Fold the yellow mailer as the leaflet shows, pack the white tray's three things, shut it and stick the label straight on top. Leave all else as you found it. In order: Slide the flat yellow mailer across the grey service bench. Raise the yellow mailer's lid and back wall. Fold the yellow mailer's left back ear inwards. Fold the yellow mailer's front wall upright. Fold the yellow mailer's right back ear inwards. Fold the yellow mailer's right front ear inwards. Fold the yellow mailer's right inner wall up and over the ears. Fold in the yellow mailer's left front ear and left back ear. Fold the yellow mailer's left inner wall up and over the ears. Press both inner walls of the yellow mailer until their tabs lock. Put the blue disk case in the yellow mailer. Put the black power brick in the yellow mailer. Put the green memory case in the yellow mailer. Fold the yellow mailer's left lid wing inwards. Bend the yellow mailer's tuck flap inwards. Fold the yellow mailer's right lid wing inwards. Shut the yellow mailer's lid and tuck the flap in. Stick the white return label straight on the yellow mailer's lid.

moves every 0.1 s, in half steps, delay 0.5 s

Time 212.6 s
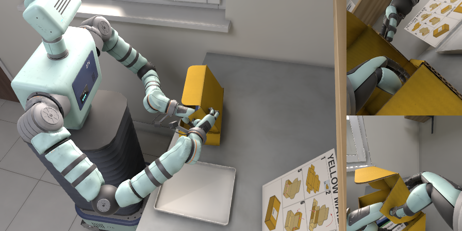C549 R508700417487555582590472533055t512505605i518574606m503573605e429705345 L502722425562575480428566524030t512491606i518448605m503448605e445725511

Rt501501499 L464418527500478506500e472506422
L488408513499484510500e496490404
L509406502500488511500e532470401
L525422496502492510500e554460424
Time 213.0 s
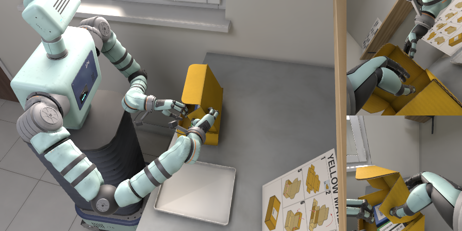C549 R507700417487555582590471533055t512506605i517573605m503573605e429705345 L486709431575565487436576512015t513476605i518448605m503448605e433731506

L537446496502496507500e559460457
Ri501499500 L545472498e556470495
Rt500502501 L548492501499502499500e553480522
L545502501e547484532
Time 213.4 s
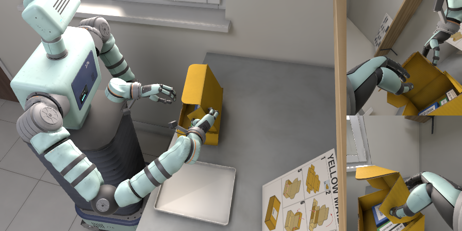C549 R507700417487555582590471533055t512506604i517573605m503573605e429705345 L481690435572569497431572502012t513473604i518448605m503448605e432729486

L538502500e535486524
Ri500497500 L521500501
hold
Rt500499500i500493501m500497500 Lt502495499
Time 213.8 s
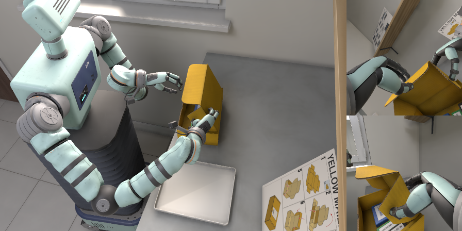C549 R507700417487555582590471533055t513505604i518573605m503573605e429705345 L490681434569572500428569501012t513473604i518448605m503448605e444722483

Ri500492501 Lt502494499
Ri500491501 L500496503t502493499
Ri500490500m500496500 L497490503t503492499
Ri500490500 L497486503500502497500
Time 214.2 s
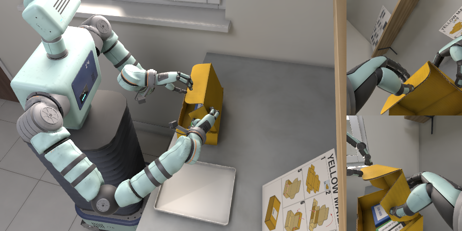C549 R508699417487555583590471533057t513507605i518578605m503575605e429705345 L496681433569572499428569501016t511477605i518448605m503448605e448720485

Ri500489500 L502486507498504496500t503491498
L505490510498504496500
Ri500488500m500496499 L505496507t503491498
Lt502491498
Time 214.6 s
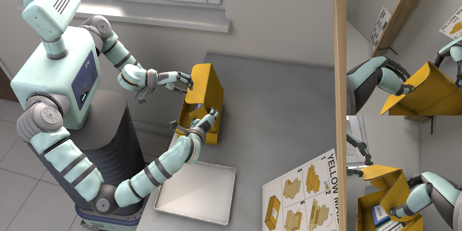C549 R508699417488555583590471533057t513506605i518577605m503575605e429705345 L496681433569572499428569501016t511477605i518448605m503448605e449720485

Ri499487500 Lt502491497
Ri499486500
L500498503t502491497
Ri500485500 L493498505t501491498
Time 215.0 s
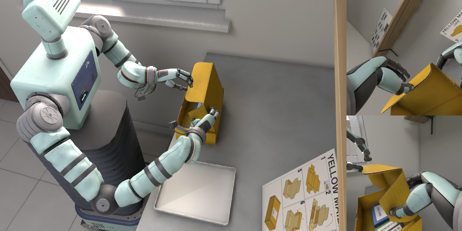C549 R508699417488555583590471533057t513505605i518577605m503573605e429705345 L496679434571571497429571503014t513475605i518448605m503448605e450719486

Ri500484500 L486498506
L483496506
Rt500502500i499485500m501499501 L482496505t500495499
Rm500501501 L480492506t500497499
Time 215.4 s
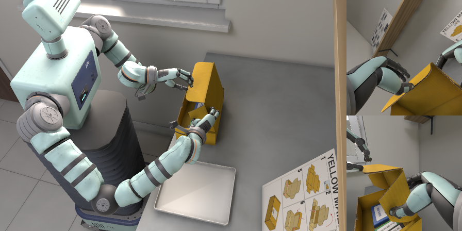C549 R508699417488555583590471533057t513505605i517576605m503573605e429705345 L496679434571571497429571503012t513473604i518448605m503448605e450719486

Rm500502500 L479488508t500499500
Ri500492499m500502500 L480488506t499500500
Ri500497499 L482488505t499504501
Ri500500499m500501500 L487492505t499505501
